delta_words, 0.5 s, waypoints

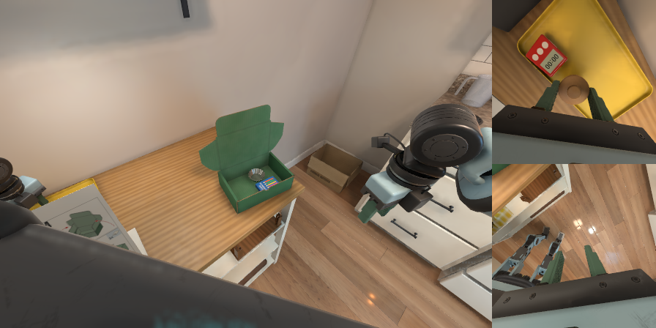R 279 368 226, 0 100 1, 94 0 34, 40. L -644 522 314, -16 99 3, 20 1 98, 54. Base. Head 15 44. Camera 593, 0 70 72, 100 0 0

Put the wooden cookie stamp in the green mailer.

R right 0 L right 161 up 57 away 67 cw 5 close 7 B500500500
